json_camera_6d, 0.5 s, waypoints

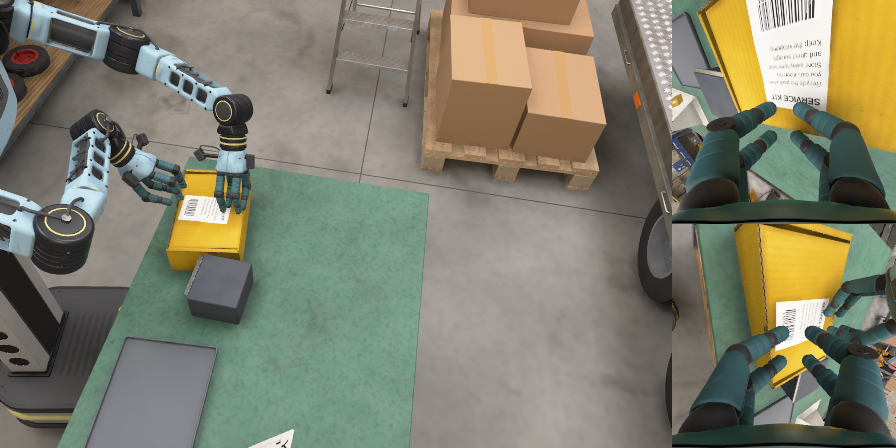R -379 -68 1317, 53 56 64, 85 -33 -42, 15, tips 19 -2 130, 19 29 130, -19 29 131, -19 -4 130. L -239 -44 1337, -6 94 32, 17 -31 94, 16, tips 18 17 131, 19 -16 131, -19 -16 131, -19 15 131. Base. Camera 1135, 6 -62 -78
{"right": {"position": [-0.379, -0.068, 1.317], "rotation": [0.021, -0.762, 0.647, 0.848, -0.330, -0.416], "gripper": 0.015, "thumb": [0.019, -0.002, 0.130], "index": [0.019, 0.029, 0.130], "middle": [-0.019, 0.029, 0.131], "ring": [-0.019, -0.004, 0.130]}, "left": {"position": [-0.239, -0.044, 1.337], "rotation": [-0.985, -0.109, 0.137, 0.165, -0.311, 0.936], "gripper": 0.016, "thumb": [0.018, 0.017, 0.131], "index": [0.019, -0.016, 0.131], "middle": [-0.019, -0.016, 0.131], "ring": [-0.019, 0.015, 0.131]}, "base": [0.000, 0.000, 0.000]}

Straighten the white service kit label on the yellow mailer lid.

{"right": {"position": [-0.399, -0.052, 1.296], "rotation": [0.012, -0.776, 0.631, 0.896, -0.272, -0.351], "gripper": 0.046, "thumb": [0.019, -0.031, 0.131], "index": [0.019, 0.032, 0.131], "middle": [-0.019, 0.032, 0.131], "ring": [-0.019, -0.031, 0.131]}, "left": {"position": [-0.243, -0.048, 1.332], "rotation": [-0.977, -0.139, 0.163, 0.200, -0.321, 0.926], "gripper": 0.062, "thumb": [0.018, 0.051, 0.130], "index": [0.019, -0.029, 0.131], "middle": [-0.019, -0.029, 0.131], "ring": [-0.019, 0.029, 0.131]}, "base": [0.000, 0.000, 0.000]}
